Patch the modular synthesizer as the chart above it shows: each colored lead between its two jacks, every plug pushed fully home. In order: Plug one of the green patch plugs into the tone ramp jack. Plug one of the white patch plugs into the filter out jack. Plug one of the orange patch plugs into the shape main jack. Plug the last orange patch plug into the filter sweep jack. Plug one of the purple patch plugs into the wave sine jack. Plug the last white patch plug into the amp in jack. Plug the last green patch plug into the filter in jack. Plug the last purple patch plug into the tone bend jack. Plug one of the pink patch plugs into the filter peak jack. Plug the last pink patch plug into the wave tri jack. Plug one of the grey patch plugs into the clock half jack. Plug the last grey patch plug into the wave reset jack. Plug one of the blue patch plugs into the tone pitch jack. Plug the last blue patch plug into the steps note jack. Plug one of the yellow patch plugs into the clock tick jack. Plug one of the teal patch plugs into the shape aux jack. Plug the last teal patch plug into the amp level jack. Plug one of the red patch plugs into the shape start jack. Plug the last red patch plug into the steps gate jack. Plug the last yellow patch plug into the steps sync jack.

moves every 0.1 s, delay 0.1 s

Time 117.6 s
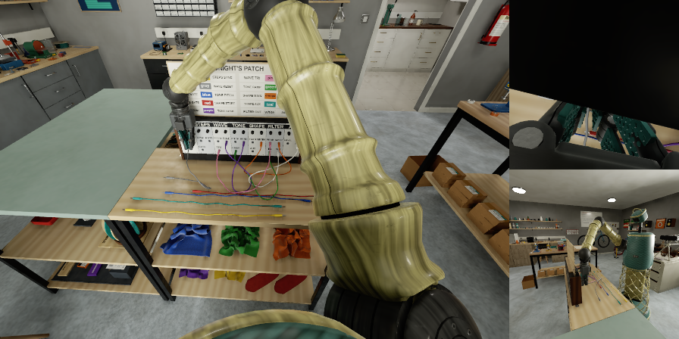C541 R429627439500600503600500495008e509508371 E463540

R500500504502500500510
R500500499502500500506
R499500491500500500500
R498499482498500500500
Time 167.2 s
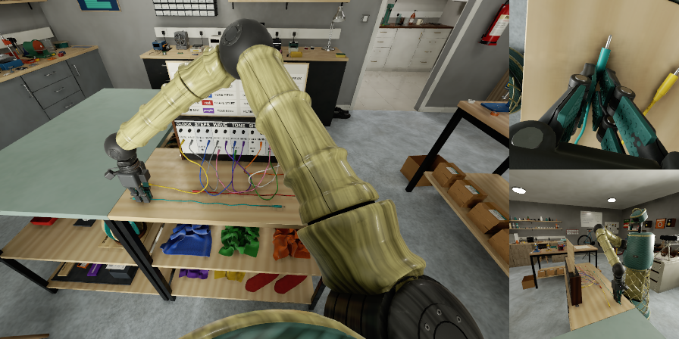C541 R394653385497600500506500600008e495527376 E463540

hold
R501492499
R502474499500501500500e510487498
R505456500500504500500e518478496
R511448502500507500500e522472493
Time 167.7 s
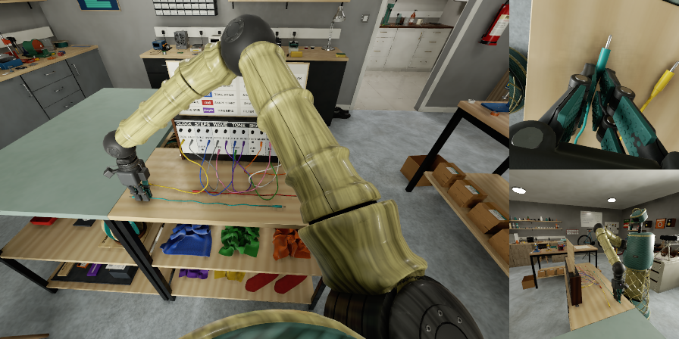C541 R395646385496600500508500600008e500521375 E463540

R519453505500511500500e526471493
R527463508499515500500
R537474513499518500500
R547484517500521500500
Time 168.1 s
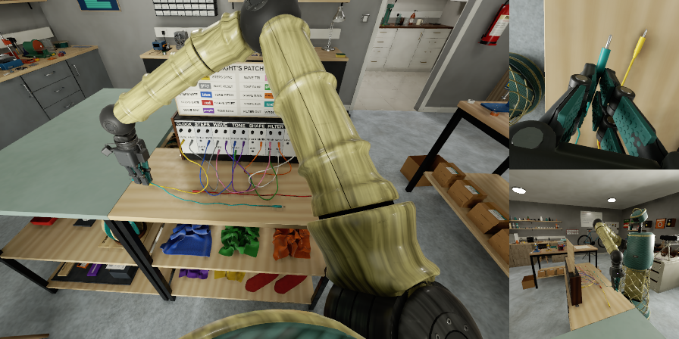C541 R404628388496600501526500597008e513510373 E463540

R555490520500524500500e544481496
R559494521500526500500e547484497
R561496522500527500500e546484494
R562496522500527500500e544484492
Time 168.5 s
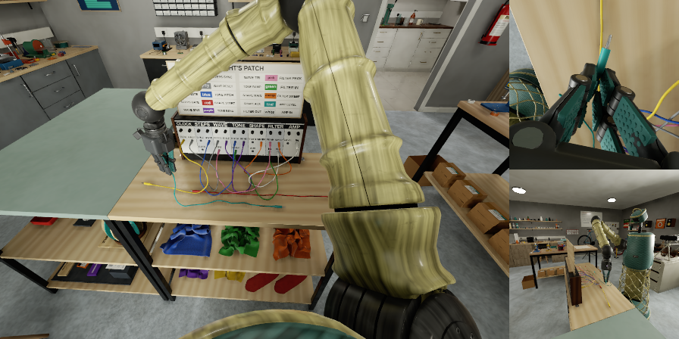C541 R428624397496600503559500581008e533502370 E463540

R561496522500527500500e542486490
R561496522501527499500e540487489
R562496523501527499500
R562495523500527500500
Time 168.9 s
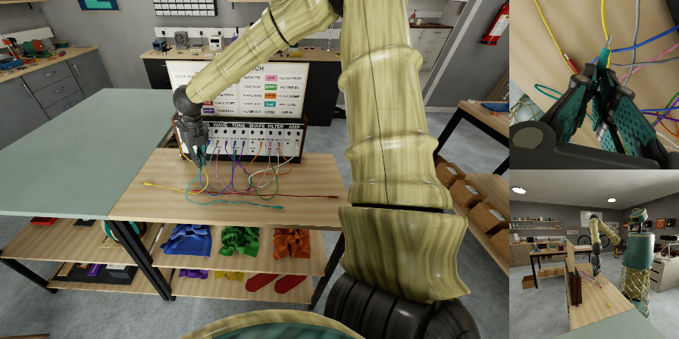C541 R454622407496600505586501551008e551496366 E463540

R561496522500527500500e535490486
R560497522501526499500e532492487
R555501522501523498500e526495490
R546508521501518499500e518500495
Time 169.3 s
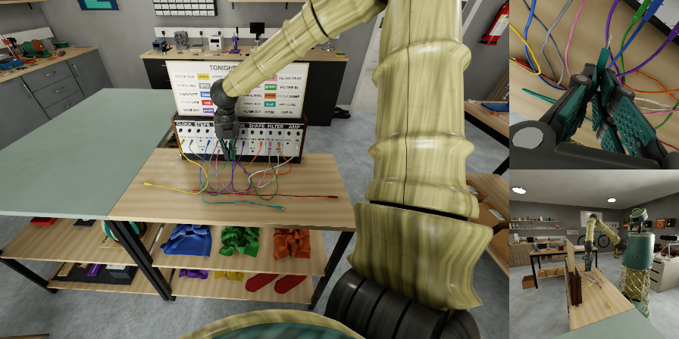C541 R480621417498600506599501514008e566493361 E463540

R535520519500513499500e509506503
R525531518500509499500e500512510
R516535515501505499500e494515514
R508534511
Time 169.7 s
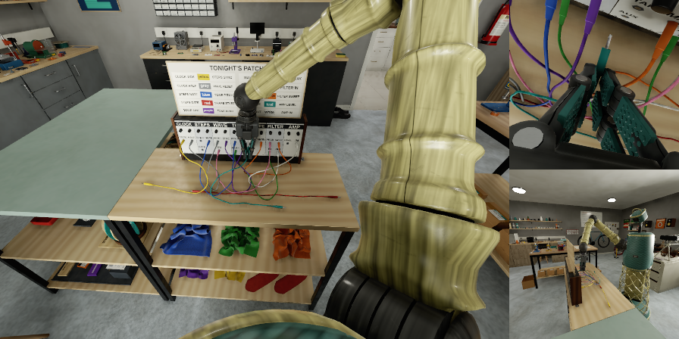C541 R494631425500600506600500496008e568498365 E463540

R502524507
R500511503
R499502500
hold
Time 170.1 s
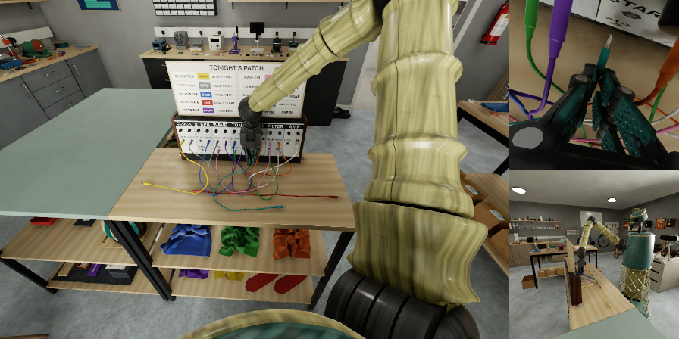C541 R496639428500600507600500496008e566501367 E463540

hold
hold
hold
hold
R501499502
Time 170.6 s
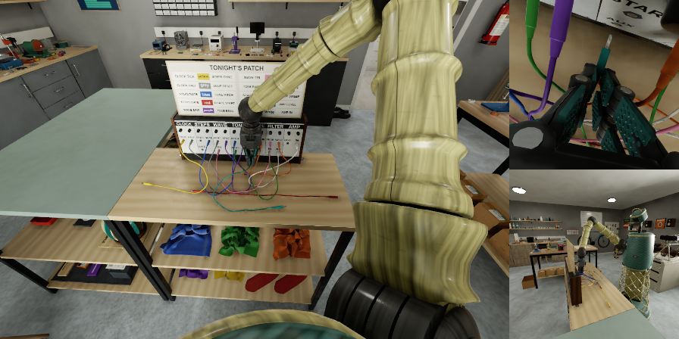C541 R495639428500600507600500496008e565501367 E463540

R501499506500501500500
R501499507
R500499506500500500500
R500499506
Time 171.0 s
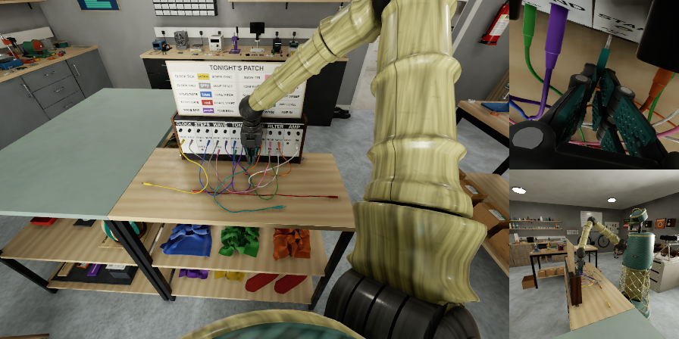C541 R496639430500600507600500495008e566502368 E463540

R500499506
R500500504
hold
hold
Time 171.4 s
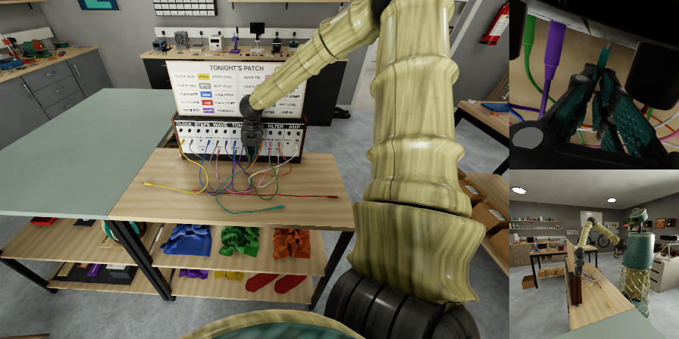C541 R496639432500600507600500495008e566503369 E463540

R500500505
R501500508
R501500509
R501500509
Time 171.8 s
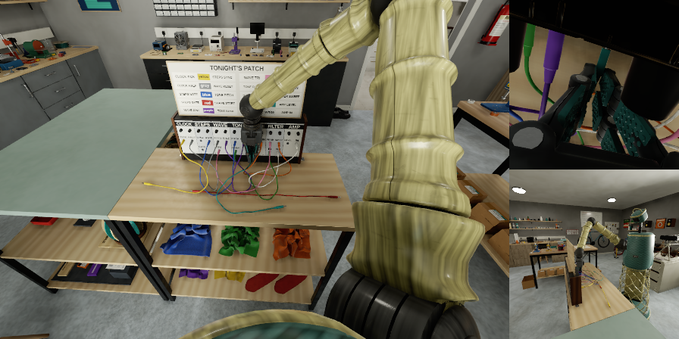C541 R496639433500600506600500496008e566504370 E463540

R501501508
hold
hold
hold
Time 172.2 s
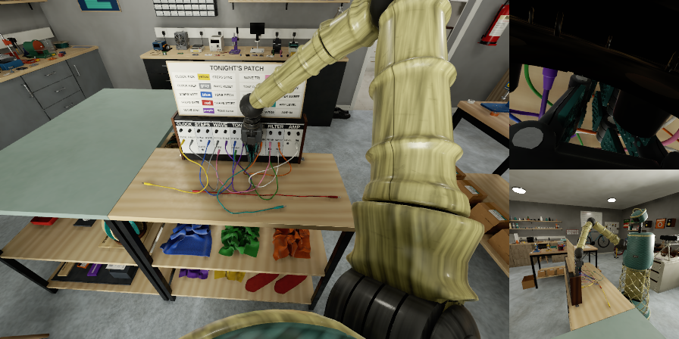C541 R496639434500600506600500496008e566504370 E463540

R501501506
R501501508e500503502
Re501503502
hold
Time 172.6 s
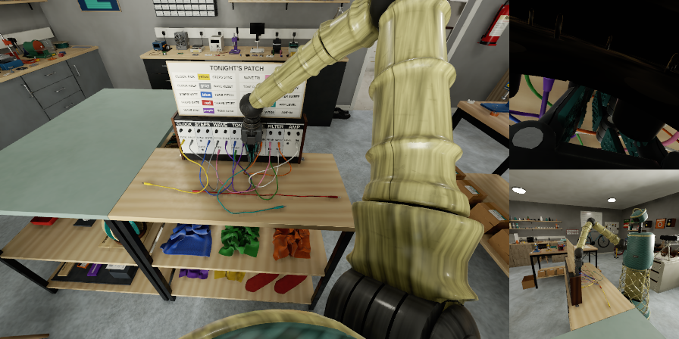C541 R496639434500600506600500496008e567505371 E463540

hold
R501501504502500500520
R500498500
R500485495
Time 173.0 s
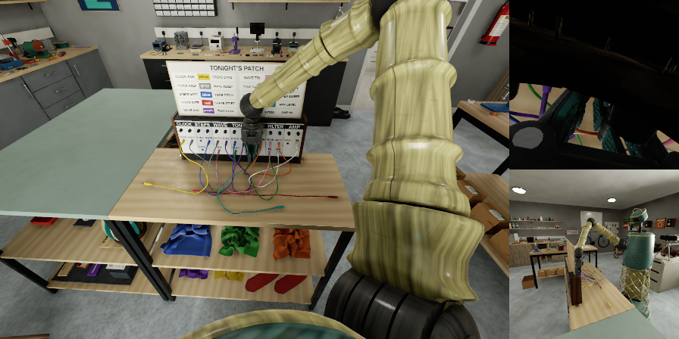C541 R496639434500600506600500496028e567504369 E463540

R500469489501501500500
R502463482500504500500e511479480
R504467478499508500500e510478479
R507478474499514500500e506477478
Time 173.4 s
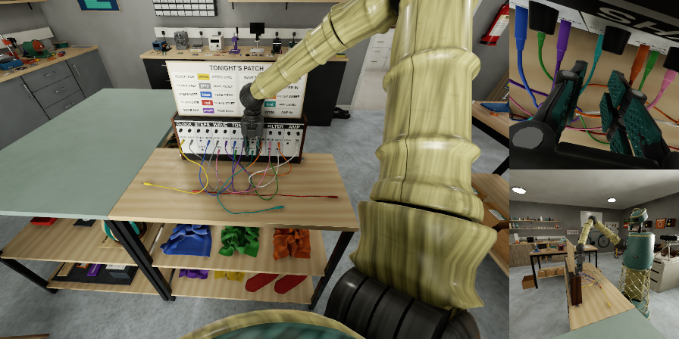C541 R497625428500600507599501490028e571496362 E463540

R510486469499519499500e501476477
R512494461498524500500
R514501457498527501500
R517507452498531501500e488473474
